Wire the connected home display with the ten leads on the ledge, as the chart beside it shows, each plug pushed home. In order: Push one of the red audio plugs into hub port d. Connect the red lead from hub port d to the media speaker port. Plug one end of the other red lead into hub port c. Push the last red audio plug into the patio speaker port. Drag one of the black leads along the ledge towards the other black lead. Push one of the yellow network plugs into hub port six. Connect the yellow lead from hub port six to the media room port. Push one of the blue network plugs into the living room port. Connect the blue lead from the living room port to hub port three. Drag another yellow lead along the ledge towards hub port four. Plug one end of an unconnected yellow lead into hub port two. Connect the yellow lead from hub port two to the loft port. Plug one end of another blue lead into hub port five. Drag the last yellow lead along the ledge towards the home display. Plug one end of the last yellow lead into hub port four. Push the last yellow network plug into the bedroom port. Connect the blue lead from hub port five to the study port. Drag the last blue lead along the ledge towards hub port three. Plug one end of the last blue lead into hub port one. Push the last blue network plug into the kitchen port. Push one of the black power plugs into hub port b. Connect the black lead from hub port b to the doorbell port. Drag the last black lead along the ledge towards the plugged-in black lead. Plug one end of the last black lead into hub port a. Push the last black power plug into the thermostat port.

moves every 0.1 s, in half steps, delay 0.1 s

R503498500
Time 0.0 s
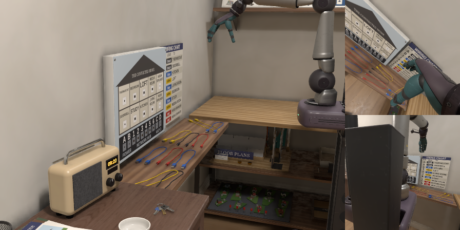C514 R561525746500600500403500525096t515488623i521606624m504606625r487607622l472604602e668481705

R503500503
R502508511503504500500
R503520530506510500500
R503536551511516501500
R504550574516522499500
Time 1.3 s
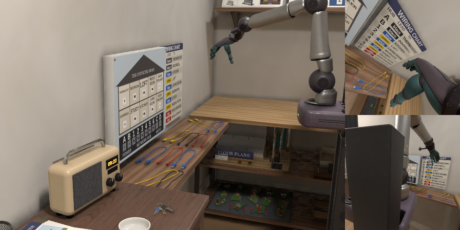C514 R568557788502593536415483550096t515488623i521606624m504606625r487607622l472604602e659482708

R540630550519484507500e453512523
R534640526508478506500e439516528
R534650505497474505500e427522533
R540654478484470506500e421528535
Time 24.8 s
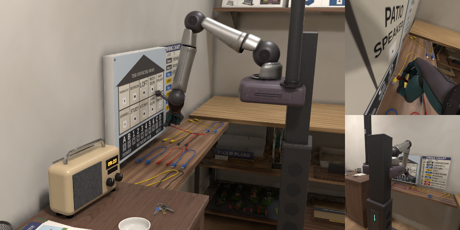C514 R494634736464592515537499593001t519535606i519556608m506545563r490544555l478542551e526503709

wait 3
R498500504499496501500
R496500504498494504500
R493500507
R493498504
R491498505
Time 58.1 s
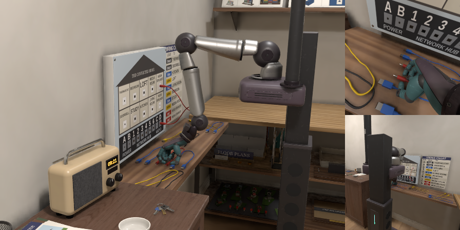C514 R496657659488592463405500532010t518529607i517565608m506543575r490541566l479539559e516527692

hold
R501500501
Rt500505499i501495500
Rt500505500
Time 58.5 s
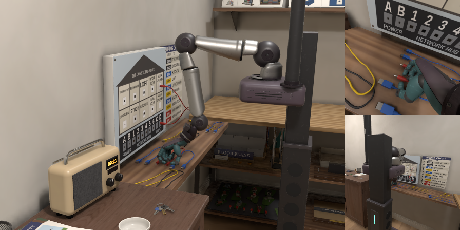C514 R497657659488592463405500532010t518529607i518565608m506543575r490541566l479539559e516527692

Rt499505500
R501500501i500495500
Ri500495500
Rt499502500i500495500
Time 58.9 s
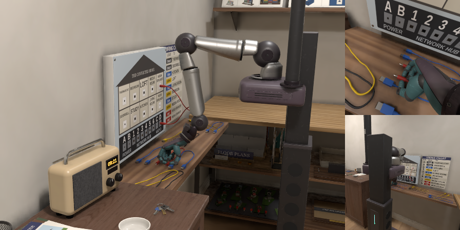C514 R496657659487592463405500532002t518534607i518558608m506543575r490541566l479539559e516527692

Rt500500499i500498499
Rt500503498i501496498m500500498r500500498l500500499
R504502502t500506497i501494497m500500497r500500497l500500497
Ri501493497m500500497l501500497
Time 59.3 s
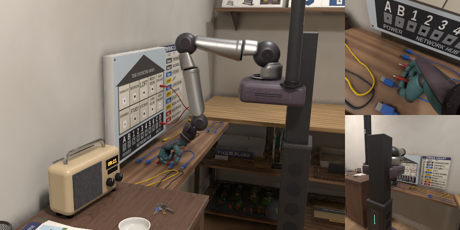C514 R496657659488592463405500532001t518534606i519557608m506543573r490541565l479539559e516527692

Rt500506497m500500497r500500497
Rm500500497r500500497l501501498
Rm500500497l500500498
Rt500506498m500500497r500500497l500500498
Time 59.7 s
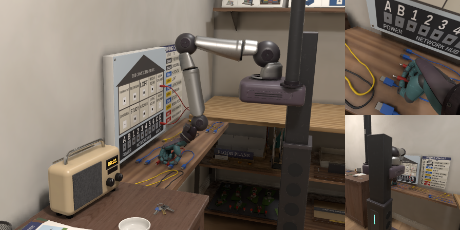C514 R497657659487592463405500532000t518534606i519556608m507543569r491541561l479540555e516527692

Rm500500497l500500498
Rm500500497r500500497l500501498
hold
Rm500500497r499501498l500501498
hold
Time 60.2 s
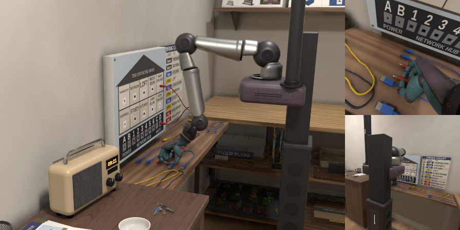C514 R497657659487592463405500532000t518534606i519556608m507543565r491540558l479541553e516527692

R501496501t501512495i502489494m500501499r499502499
R501490501t502518490i504483489
R500478506500504500500t502520488i504481487m500501500
R497466508500508500500t502520488
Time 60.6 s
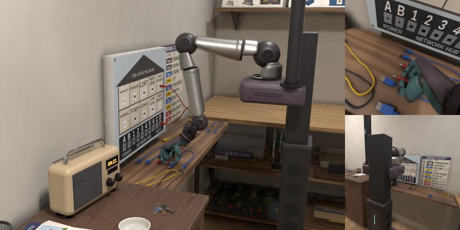C514 R496656659488592463405500532000t518535606i519556608m507544564r490542557l478541551e516526692

R492456515501514501500m500501499r500501499
R486452523501520501500
R483448532503526503500t502520487
R478446538503532503500
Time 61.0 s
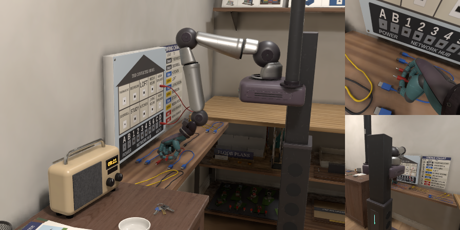C514 R495650662484592465408499540000t518535606i519556608m507545563r490543556l478541551e517518692

R476444543503538503500
R473446548503542503500
R476448551503546503500
R478448554505546503500
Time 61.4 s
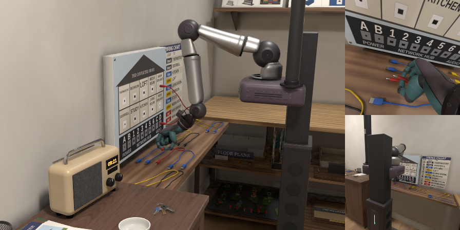C514 R489640671474592472421497562000t518536606i519556608m507545563r490543556l478541551e519509692

R484450554505548503500
R487450554504548502500
R493454555503548503500
R497456556503548503500
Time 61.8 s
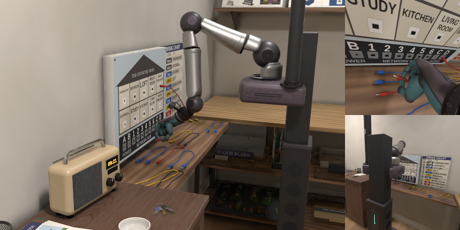C514 R487632679467593481439495579000t518536606i519556608m507545563r490543556l478541551e522502690

R504458555503546503500
R507460556503546503500
R512466556503548503500
R517470555503548503500
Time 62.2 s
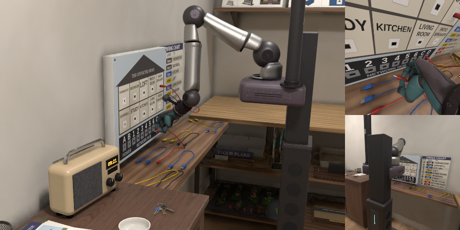C514 R487626688462592492462493592000t518536606i519556608m507545563r490543556l478541551e525496690

R518476553503548503500
R518482553503546503500
R518492556503548503500
R519500558504548504500
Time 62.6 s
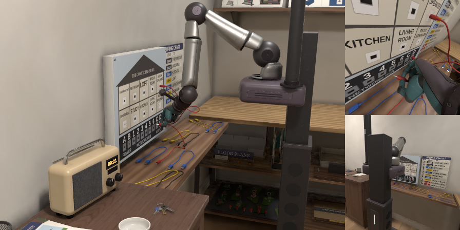C514 R489622698460591504489491599000t518536606i519556608m507545563r490543556l478541551e526494691

R525512564504548504500
R530522570504546502500
R531534577506544500500
R528542580504538499500
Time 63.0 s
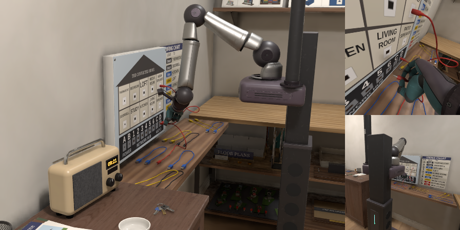C514 R493624709461590517517489598000t518536606i519556608m507545563r490543556l478541551e524499695

R517544576504532499500
R499538568503522497500
R484528551501514499500
R474516534
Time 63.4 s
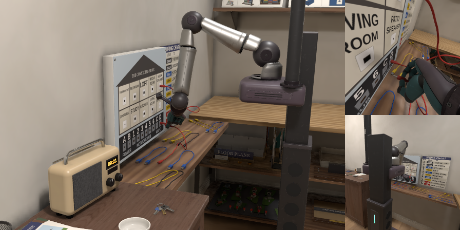C514 R495631722466590526534486593000t518536606i519556608m507545563r490543556l478541551e522506700

R478506520
R485500510
hold
hold
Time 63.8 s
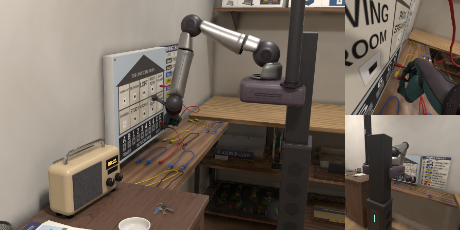C514 R492633725466590526535486593000t518536606i519556608m507545563r490543556l478541551e522507701

hold
hold
hold
hold
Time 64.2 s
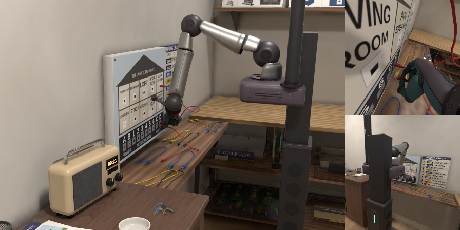C514 R492633725466590526535486593000t518536606i519556608m507545563r490543556l478541551e522507701

hold
hold
R497500503
R491502505500498503500
R488502505
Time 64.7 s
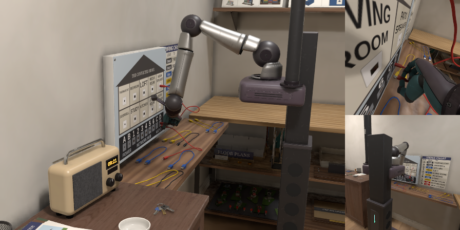C514 R491633725466590526535486593000t518536606i519556608m507545563r490543556l478541551e522508701

R488500505
R490498504501500501500
R491498505
R493496504
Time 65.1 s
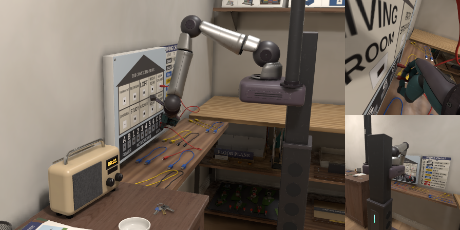C514 R489633726465590526535486593000t518536606i519556608m507545563r490543556l478541551e522508701

R493496504
hold
hold
hold
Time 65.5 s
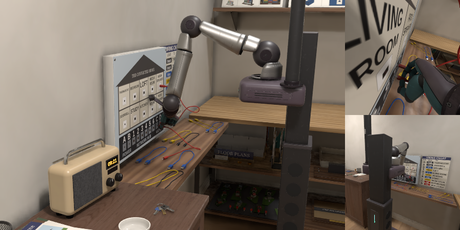C514 R488633726465590527535486593000t517536606i519556608m507545563r490543556l478541551e522508701

R494496502500500503500
R490496504501500504500
R486496505502498506500
R483496505502498506500
R483496505502498506500
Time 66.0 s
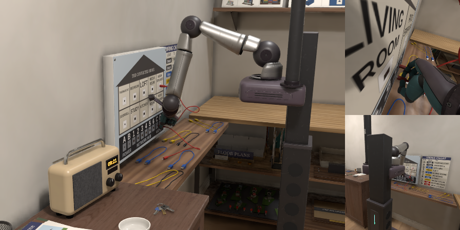C514 R487633727464589527535486593000t517536606i519556608m507545563r490543556l478541551e521509701

R481494506501498507500
R477494507502498509500
R476494506t506519488l500501500
R476496506
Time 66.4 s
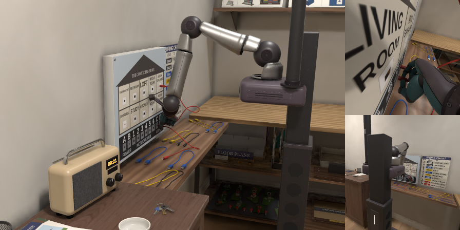C514 R486632727461588528535486593000t514536605i519556608m507545563r490543556l478541551e521509700

Rt506519488
hold
hold
R489494502
R493492501
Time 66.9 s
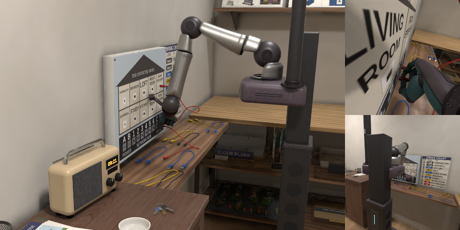C514 R485632727460587528535486593000t514536605i519556608m507545563r490543556l478542551e521510700

R496492498
hold
hold
R490494501
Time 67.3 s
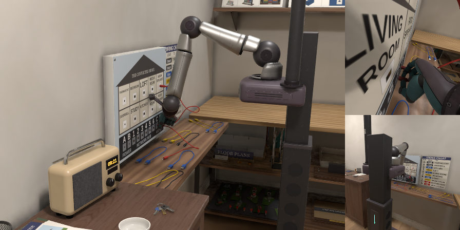C514 R486632727460587528535486593000t514536606i519556609m507545563r490543556l478542551e521509700

R489494502
R484494503
R481494503
R480494504
hold
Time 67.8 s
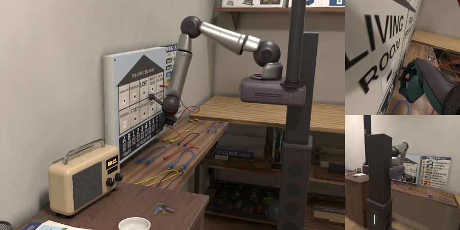C514 R485632727460587528535486593000t513536605i519557609m507545563r490543556l478542551e521509700

hold
hold
R487492501
R490492501
R487490501
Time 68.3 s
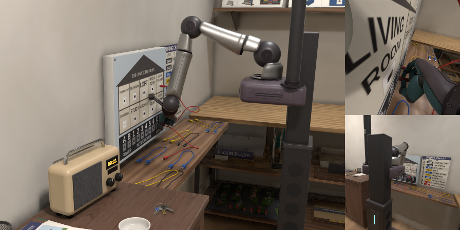C514 R485632727460587528535486593000t513536605i519557609m507545563r490543556l478542551e521509700

R482490500
R480494502
R483496502
R487500501
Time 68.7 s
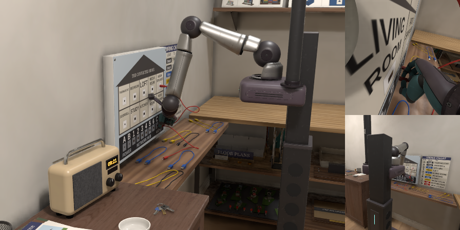C514 R485632727460587528535486593000t513536605i519557609m507545563r490543556l478542551e521509700

R490502501
R487502503
R483502505
R481498506
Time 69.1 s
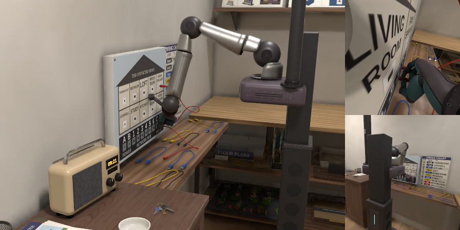C514 R484632727459587528535486593000t514536605i519557609m507545563r490543556l478542551e521510700

R483496505
R483494505
hold
R484494503
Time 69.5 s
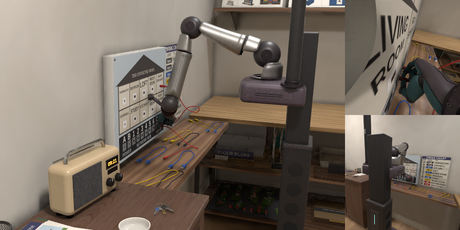C514 R484632727460587528535486593000t513536605i519557609m507545563r490543556l478542551e521510700

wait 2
R493496501
R499496499t505515492i503484490
R501496499t502505498i501494497
Rt500499500i500501500
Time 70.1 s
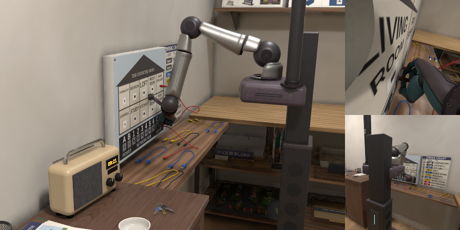C514 R484632727459587528535486593000t514536605i519557609m507545563r490543556l478542551e521509700

Rt499496501i499503500
Rt500495501i500505500
Rt502492501i499508499m500499505r500498503l501498503
Rt503496500i499506499m500499506r500499503l500499503
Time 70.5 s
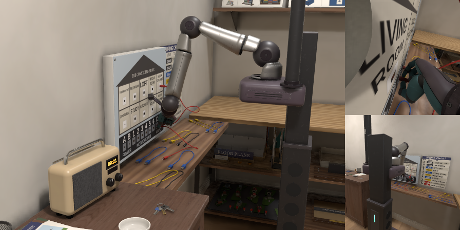C514 R484632727459587528535486593007t513531606i518561609m507545563r490543556l478542551e521509700

Rt503499500i499502499m500500506r500498507l500499504
Rm500500506r500500504l500499502
Ri500499500m500499505r500500502l501498504
Rt501501500r500500502
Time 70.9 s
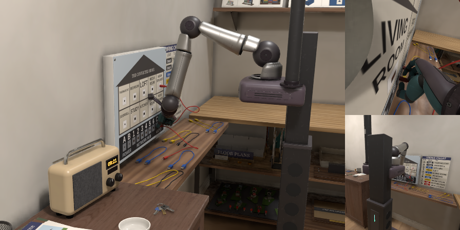C514 R484632727459587528535486593010t516529606i517565608m507544572r490541562l478540556e521509700

Rm500500502l501499503
Rr500500502
Rr500500502l500500501
hold
R506494498r500499501
R512484495r500499501
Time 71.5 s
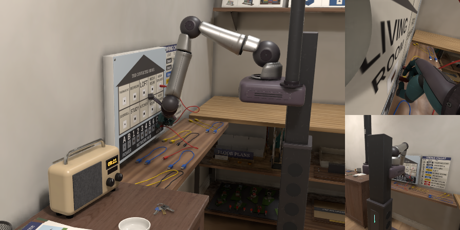C514 R484632727459587528535486593009t517530606i517565608m507544574r490541566l478539559e521509700

R521474487500496500500
R528466478499490501500
R530470465497482500500t500498500i500502500
R528480456497472500500
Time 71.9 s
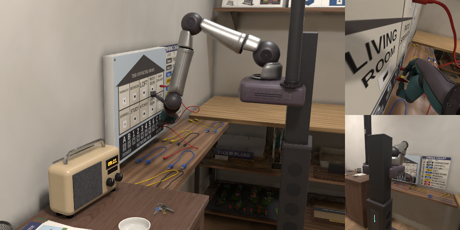C514 R488627724458587526530487594010t517530606i517565608m507544574r490540566l478539559e523503699

R523496450496464498500t500498500
R517508447496456498500
R513514446495454497500
R512516444495452497500
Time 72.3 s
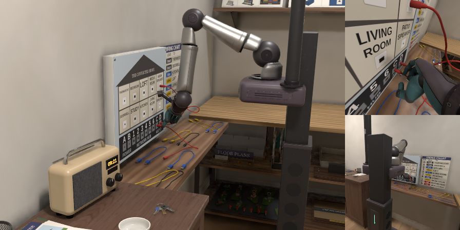C514 R490627714454588513508489599012t517528606i517567608m507544574r490540566l478539559e523501695

R514516447496452496500
R516516449496450496500
R516514451496450496500e498508507
R515514457496450496500
